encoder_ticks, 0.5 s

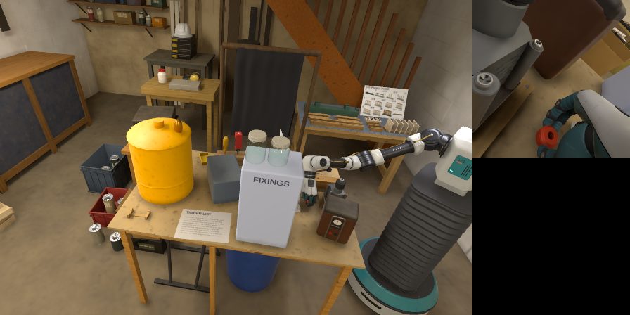R joints 49 37 53 60 -87 -65, 564 -473 26, 0 0 -100, 69 72 0, 25, tips 15 27 124, 24 66 125, 6 67 125, -10 40 61, -21 39 55. Torso joints 298. Base. Camera 1591 31 1038, -55 -61 -57, -76 64 5
2603,2467,2650,2726,1058,1305,25,15,27,124,24,66,125,6,67,125,-10,40,61,-21,39,55,298,0,0,2048

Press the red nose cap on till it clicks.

2606,2471,2663,2728,1046,1318,10,15,37,122,23,62,124,6,62,123,-10,41,57,-21,41,51,298,0,0,2048
